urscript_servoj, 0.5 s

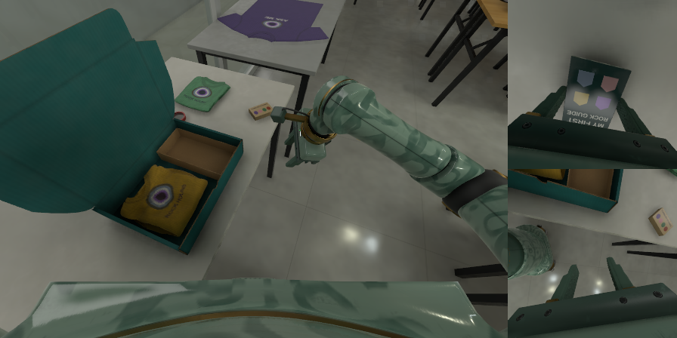R joints 56 33 -56 120 93 -116 15, 446 -96 158, 25 24 -94, 96 0 26, 52. L joints 33 59 -24 68 94 -101 -84, 441 567 30, 0 1 -100, -95 32 0, 90. Torso joints 342. Base. Head 0 57. Camera 134 0 565, 54 0 -84, 0 -100 0
servoj([0.9700, 0.5791, -0.9689, 2.0922, 1.6190, -2.0247, 0.2646]) # right
rq_move(133) # right
servoj([0.5703, 1.0331, -0.4272, 1.1871, 1.6337, -1.7664, -1.4710]) # left
rq_move(47) # left
set_torso([0.342])
set_base([0.000, 0.000, 0.0000])
set_head([-0.0005, 1.0002])

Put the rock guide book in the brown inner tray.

servoj([0.5635, 1.1782, -0.3982, 1.3225, 1.8074, -1.8876, -1.3719]) # left
rq_move(58) # left
set_base([0.000, 0.000, 0.0001])
set_head([-0.0005, 0.9982])
